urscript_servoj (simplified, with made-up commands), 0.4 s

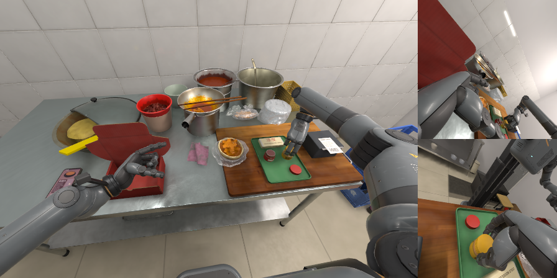R joints 56 58 -55 49 107 -108 -136, 534 -447 84, 1 0 -100, -73 68 -1, 39, tips 17 17 124, 26 72 125, 6 73 124, -14 42 56. L joints -12 68 -13 138 124 -9 29, 439 95 232, 1 -100 1, -99 -1 11, 71, tips 17 13 122, 29 -105 123, 6 -44 75, -13 -40 67. Torso joints 672. Base. Head -8 46. Camera 128 -10 628, 69 -10 -72, -14 -99 0
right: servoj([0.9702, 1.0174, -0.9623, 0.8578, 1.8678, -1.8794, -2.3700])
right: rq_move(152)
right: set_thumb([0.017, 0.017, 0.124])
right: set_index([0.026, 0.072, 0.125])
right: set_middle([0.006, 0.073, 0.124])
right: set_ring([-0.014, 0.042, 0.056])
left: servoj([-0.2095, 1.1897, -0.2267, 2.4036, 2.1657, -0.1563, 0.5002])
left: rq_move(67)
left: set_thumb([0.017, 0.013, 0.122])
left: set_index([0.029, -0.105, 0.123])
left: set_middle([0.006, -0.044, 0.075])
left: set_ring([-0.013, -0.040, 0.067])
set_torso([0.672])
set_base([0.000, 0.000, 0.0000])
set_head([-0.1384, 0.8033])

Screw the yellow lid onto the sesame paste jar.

right: servoj([0.9843, 1.0432, -1.0052, 0.8916, 1.9080, -1.8630, -2.3551])
right: rq_move(192)
right: set_thumb([0.019, 0.040, 0.119])
right: set_index([0.025, 0.062, 0.123])
right: set_middle([0.006, 0.062, 0.122])
right: set_ring([-0.013, 0.042, 0.056])
left: servoj([-0.2123, 1.1883, -0.2242, 2.4043, 2.1658, -0.1578, 0.4991])
left: set_middle([0.006, -0.043, 0.075])
